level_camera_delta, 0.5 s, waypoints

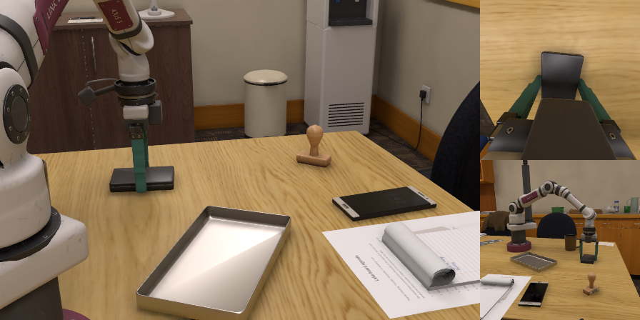R -178 414 966, 0 100 0, 8 0 -100, 71. Camera 428, 0 37 93, 100 1 0

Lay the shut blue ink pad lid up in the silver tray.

R504476494500503500490
